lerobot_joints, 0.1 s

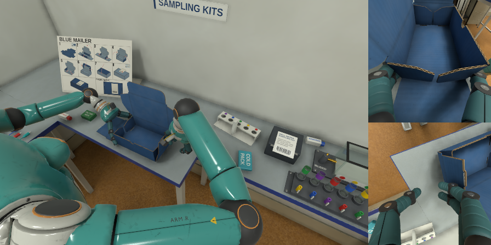R joints 57 63 -40 113 80 -85 -19, 453 -201 110, 12 24 -96, 26 93 26, 34, tips 0 -26 146, 12 25 147, -12 25 147. L joints 41 40 -32 85 102 -65 18, 473 77 22, -1 -85 -53, -100 2 0, 126, tips 0 86 139, 12 -67 148, -12 -63 146. Torso joints 470. Base. Camera 63 -462 724, 59 35 -72, 50 -87 -1
{"right_j1.pos": 56.7, "right_j2.pos": 63.3, "right_j3.pos": -39.5, "right_j4.pos": 113.1, "right_j5.pos": 79.9, "right_j6.pos": -84.7, "right_j7.pos": -18.6, "right_grip.pos": 27, "right_thumb_x.pos": 0.0, "right_thumb_y.pos": -26.0, "right_thumb_z.pos": 145.6, "right_index_x.pos": 11.5, "right_index_y.pos": 25.1, "right_index_z.pos": 146.9, "right_middle_x.pos": -11.5, "right_middle_y.pos": 25.0, "right_middle_z.pos": 146.9, "left_j1.pos": 41.1, "left_j2.pos": 40.4, "left_j3.pos": -31.7, "left_j4.pos": 84.5, "left_j5.pos": 102.3, "left_j6.pos": -65.2, "left_j7.pos": 18.4, "left_grip.pos": 100, "left_thumb_x.pos": 0.0, "left_thumb_y.pos": 86.3, "left_thumb_z.pos": 139.1, "left_index_x.pos": 11.5, "left_index_y.pos": -66.7, "left_index_z.pos": 148.4, "left_middle_x.pos": -11.5, "left_middle_y.pos": -63.0, "left_middle_z.pos": 146.1, "t1.pos": 470.3, "forward.pos": 0.0, "left.pos": 0.0, "turn_left.pos": 0.0}

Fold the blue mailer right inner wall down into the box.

{"right_j1.pos": 62.1, "right_j2.pos": 60.5, "right_j3.pos": -43.7, "right_j4.pos": 112.5, "right_j5.pos": 76.5, "right_j6.pos": -89.0, "right_j7.pos": -26.4, "right_grip.pos": 27, "right_thumb_x.pos": 0.0, "right_thumb_y.pos": -26.2, "right_thumb_z.pos": 145.7, "right_index_x.pos": 11.5, "right_index_y.pos": 26.2, "right_index_z.pos": 147.1, "right_middle_x.pos": -11.5, "right_middle_y.pos": 24.9, "right_middle_z.pos": 147.0, "left_j1.pos": 41.2, "left_j2.pos": 40.4, "left_j3.pos": -31.7, "left_j4.pos": 84.4, "left_j5.pos": 102.3, "left_j6.pos": -65.2, "left_j7.pos": 18.7, "left_grip.pos": 94, "left_thumb_x.pos": 0.0, "left_thumb_y.pos": 67.9, "left_thumb_z.pos": 147.3, "left_index_x.pos": 11.5, "left_index_y.pos": -60.9, "left_index_z.pos": 150.2, "left_middle_x.pos": -11.5, "left_middle_y.pos": -36.0, "left_middle_z.pos": 148.1, "t1.pos": 470.2, "forward.pos": 0.0, "left.pos": -0.1, "turn_left.pos": 0.0}
